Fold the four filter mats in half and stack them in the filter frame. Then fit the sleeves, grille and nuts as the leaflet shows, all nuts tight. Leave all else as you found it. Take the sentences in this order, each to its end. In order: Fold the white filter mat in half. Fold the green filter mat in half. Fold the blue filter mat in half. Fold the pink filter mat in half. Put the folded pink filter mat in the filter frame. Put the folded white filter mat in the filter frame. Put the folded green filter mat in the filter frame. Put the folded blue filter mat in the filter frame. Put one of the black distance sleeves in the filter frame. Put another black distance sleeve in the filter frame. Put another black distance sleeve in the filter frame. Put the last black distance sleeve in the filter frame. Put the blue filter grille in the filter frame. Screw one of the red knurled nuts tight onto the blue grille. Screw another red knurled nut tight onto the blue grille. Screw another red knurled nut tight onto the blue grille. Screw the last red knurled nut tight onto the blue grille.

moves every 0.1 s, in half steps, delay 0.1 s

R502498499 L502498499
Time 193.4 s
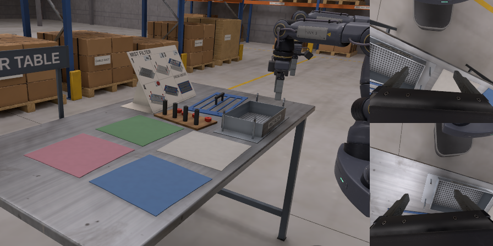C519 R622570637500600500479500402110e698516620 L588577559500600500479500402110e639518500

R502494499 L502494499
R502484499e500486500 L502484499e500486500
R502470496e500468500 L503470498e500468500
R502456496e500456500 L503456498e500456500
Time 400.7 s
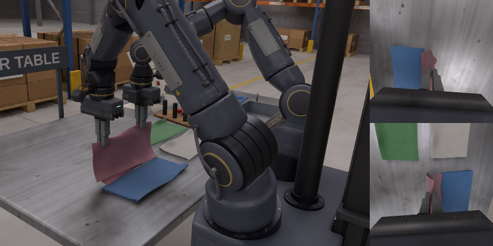C519 R470595506500600500586500450005e539501516 L448595469500600500414500551005e480495411

R472510517499500498500 L472510517499500498500
R474510515 L472510517499500498500
R472510517499500498500 L472510517499500498500
R474512515 L474512515499500498500
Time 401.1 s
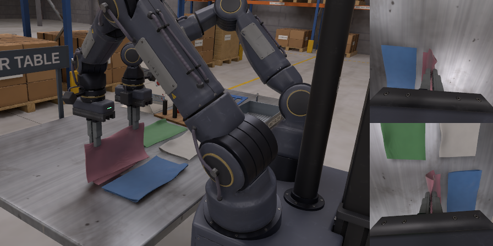C519 R463598510502600499586498450005e533506517 L442598473502600499414502550005e475500415

R474512515499500498500 L474512515499500498500
R474512515 L476512514
R476514514499500498500 L477512513499500498500
R477514513 L477514513499500498500
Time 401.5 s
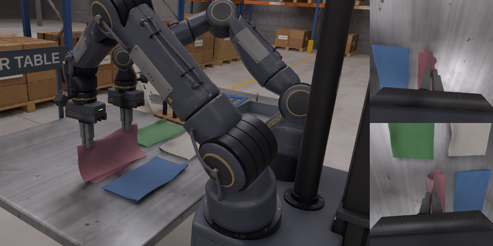C519 R457601513503600498586496450005e528511518 L436601477503600498414504550005e472505419

R477516513499500498500 L477516513498500497500
R480516513500500497500 L480516513
R481518512499500496500 L481518512500500497500
R483518511 L483518511500500497500
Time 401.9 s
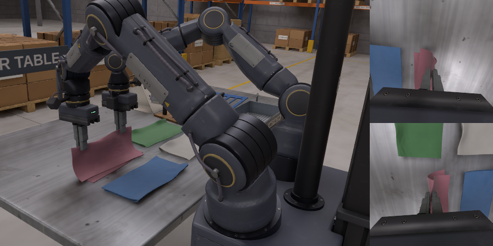C519 R452604516505600497586494450005e523517518 L431604480505600497414506550005e468511423

R485518510499502498500 L485518510498500497500
R485518510499502498500 L485518510
R485518510499500498500 L483518508499500498500
R485518510499500498500 L483518508
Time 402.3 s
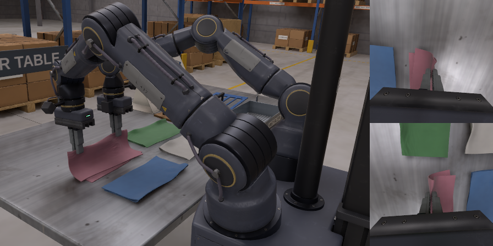C519 R448608518507600496586492449005e519523518 L427608482507600496414508550005e465516427

R486516508499500498500 L486516508499500498500
R488516507 L488516507
R488516507499500498500 L488516507499500498500
R488516507 L488516507
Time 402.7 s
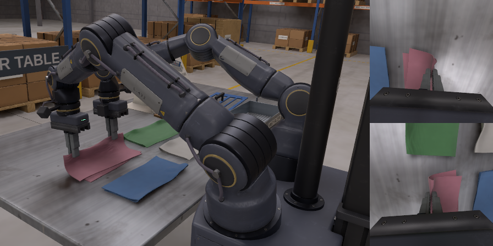C519 R445612520508600495586491450005e515529517 L424612484508600495414510550005e463522430

R489516506 L491516507
R489514506 L491512507
R491512507 L489512506
R491512505 L489512506
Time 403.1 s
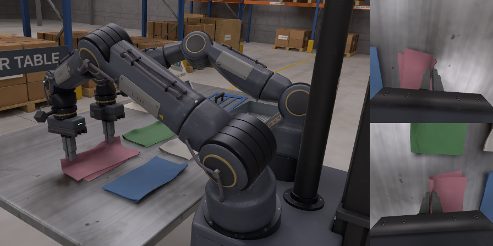C519 R442616522508599495586490450005e512535517 L421616486509599495414510550005e462527432

R491510505 L491512505
R491510505 L492510506
R494508505 L494508505
R498506501 L497504502
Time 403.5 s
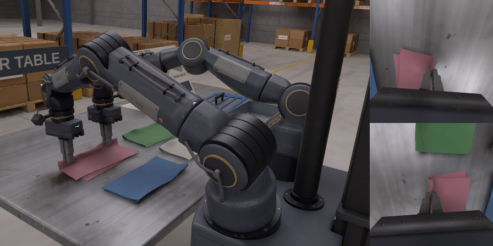C519 R440618523508599495586490450005e510539516 L418618487509599495414510550005e461531434

hold
hold
R503498500500500500516 L503500498500502500516
R504498502500500500526 L500500497500502500526
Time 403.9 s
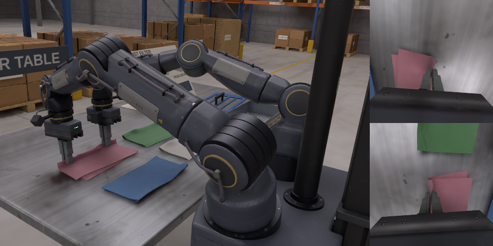C519 R439619524508599495586490450005e510541515 L418619487509599495414510550005e461532435

R501500502
R501498502502500503530 L500498500502500503532
R498496501504500505500 L498498501504500505500
R497494502505500506504 L497496502503500508508
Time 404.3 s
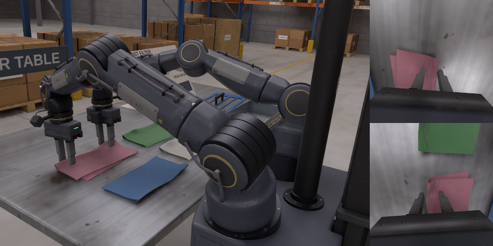C519 R439619524508600496586491450037e510541516 L417619487508600496414509551036e460532434

R494496502505500509500 L494494505505500509500
R492496503505500509500 L492492506505500509500
R495492504503500508500 L495492504505500506500
R497490502504500505500 L497492502504500505500
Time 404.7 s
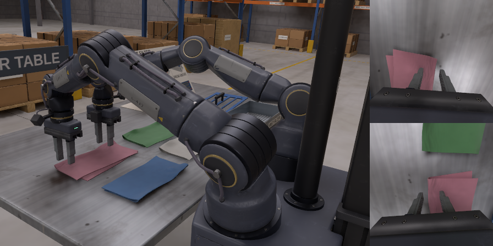C519 R437619525502600499586498449039e511537516 L416619488502600499414502551039e461529433

R500488503502500503500 L498490501
R502486499 L500486500
R503482500 L502480499
R502476499500500500497 L504476499500500500497
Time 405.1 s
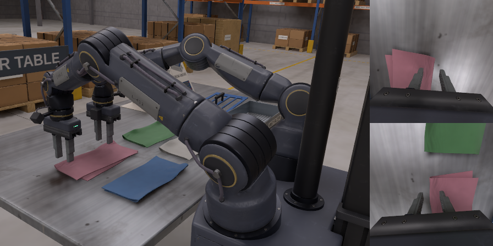C519 R437616526500600500586500449039e512536516 L415616489501600500414500551039e461528433

R502472499 L504474499
R502472499 L502472499
R504482499 L502480499
hold
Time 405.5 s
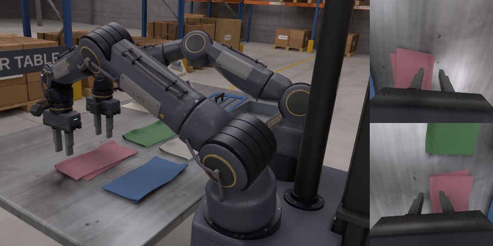C519 R437611526500600500586500449036e512533516 L415611489501600500414500551036e462526432

hold
R502498499 L502498499
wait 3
R508496497500506500500 L503496498
R513492494500514500500 L505496493
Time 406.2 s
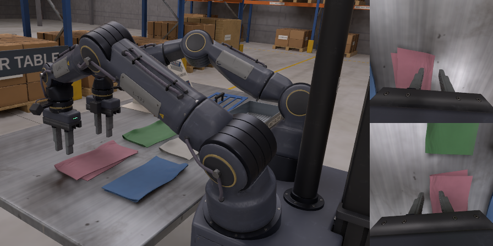C519 R437611526500600500586500449036e512533516 L415611489501600500414501551036e462525432

R517490492501520502500 L507494492
R518490491500522500497 L507494489
R521490491500524500500 L507492489
R523488490500526500500 L507492489501500502497
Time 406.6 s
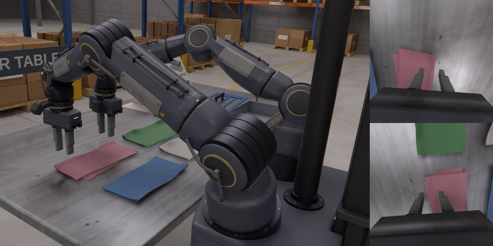C519 R439609524500600500579500439036e515529516 L416610487501600500414501551036e463524431

R524488489500530500500 L509492488
R524490489500532500500e515480506 L509492488
R526494487500534500500 L509492488
R526494487498534501500 L510494487
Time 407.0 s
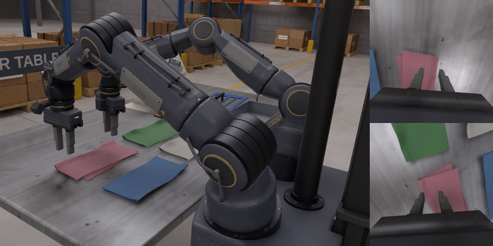C519 R444607522500600500565500424033e518523516 L417609485500600500414500551033e463520428

R527496486500534500500 L510496484
R526496487500536500500 L510496484
R527498486500538500500 L512498486
R527500486500538500500 L510498487
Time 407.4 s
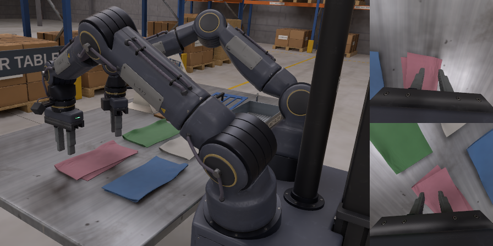C519 R449607519500600500543500410033e521517516 L419608482500600500414500551033e464517426

R527500486500538500500 L512498486
R527500486500538500500 L512498483
R526498487500538500500 L512498483
R524500486500536500497 L510500484
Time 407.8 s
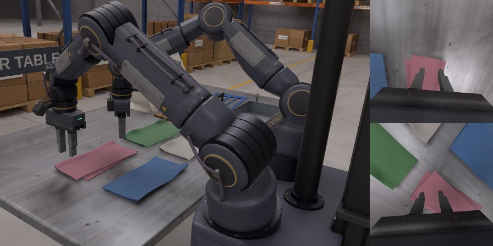C519 R454607517500600500517500401033e524512514 L421608480500600500414500551033e465515424

R523500487500534500500 L510500487
R526500487500534500500 L512498486498498501497
R523500490500532500500 L510498487
R521500488500532500500 L510500487500500500500
